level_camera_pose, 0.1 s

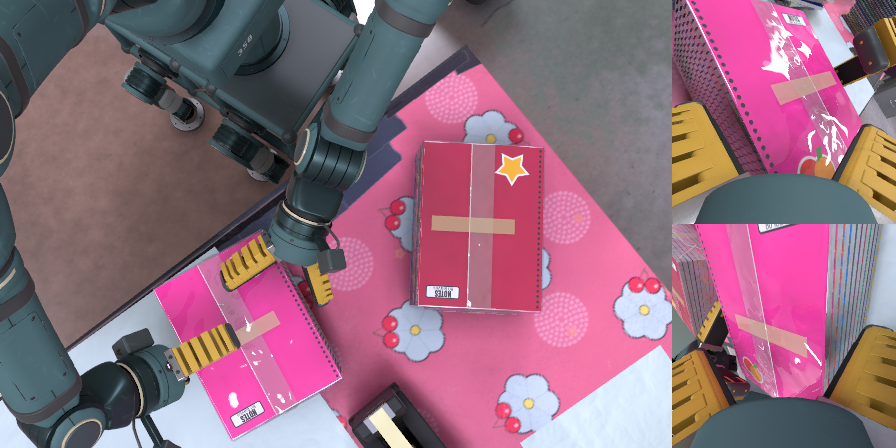R -161 865 -68, 63 73 27, -62 68 -40, 87. L -82 876 7, -38 44 -81, -87 -46 15, 87. Camera 1859, 0 99 11, 100 0 0
R460716233563573527438568460087 L480719252462544419413454515087

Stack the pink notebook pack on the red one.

R463718235562573527438568460087 L477721250463544419413454515087
